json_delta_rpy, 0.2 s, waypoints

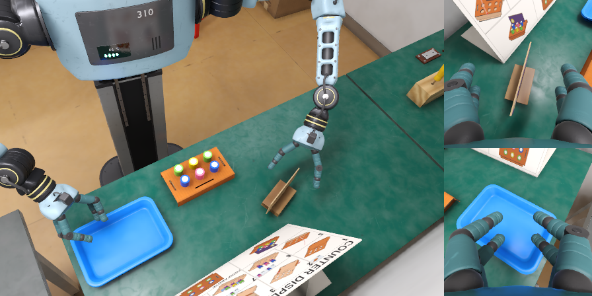R 385 -202 126, 55 48 -68, 66 -75 0, 40, tips 19 -28 131, 19 28 131, -19 28 131, -19 -28 131. L 421 339 129, 53 -53 -67, -71 -70 0, 112, tips 19 66 131, 19 -66 131, -19 -66 131, -19 66 131. Base. Camera 749 -89 974, -47 27 -84, 37 92 9

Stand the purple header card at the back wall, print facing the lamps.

{"right": {"position": {"x": -24.7, "y": -26.1, "z": 2.7}, "rotation": {"roll": 0.7, "pitch": -0.8, "yaw": 3.5}, "thumb": {"thumb_x": 0.0, "thumb_y": 0.3, "thumb_z": 0.1}, "index": {"index_x": 0.0, "index_y": -0.7, "index_z": -0.1}, "middle": {"middle_x": 0.0, "middle_y": 0.9, "middle_z": 0.5}, "ring": {"ring_x": 0.0, "ring_y": -0.5, "ring_z": -0.1}}, "left": {"position": {"x": 0.2, "y": 0.4, "z": -0.4}, "thumb": {"thumb_x": 0.1, "thumb_y": -0.1, "thumb_z": 0.0}, "index": {"index_x": 0.0, "index_y": 0.4, "index_z": -0.4}, "middle": {"middle_x": 0.0, "middle_y": 0.1, "middle_z": 0.1}, "ring": {"ring_x": 0.0, "ring_y": -0.1, "ring_z": 0.1}}, "base": {"forward": 0.0, "left": 0.1, "turn_left": 0.0}}
